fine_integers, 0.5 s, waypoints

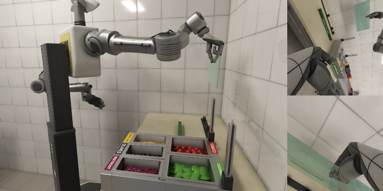R 586 -568 471, -1 0 -100, 67 -74 0, 0, tips 17 43 134, 18 57 135, 7 49 68, -11 47 60. L 99 -17 214, -55 -80 24, -68 59 43, 104, tips 9 10 133, 25 -112 135, 6 -113 135, -11 -113 131. Base. Camera -319 -1154 490, 58 79 -21, 81 -59 -1
58624,-56776,47063,-29308,-11298,98,0,1732,4326,13430,1795,5672,13518,712,4855,6751,-1070,4666,6050,9945,-1679,21443,8848,-10131,4322,10370,876,995,13308,2489,-11243,13486,647,-11262,13530,-1138,-11326,13129,0,0,0

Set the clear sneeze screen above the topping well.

43331,-68942,49707,-29391,-11254,355,0,2179,7522,11876,2390,2723,11902,711,4849,6779,-1069,4673,6052,9942,-1657,21435,8845,-10131,4329,10370,877,987,13310,2493,-11248,13484,647,-11252,13532,-1141,-11329,13127,4,24,4
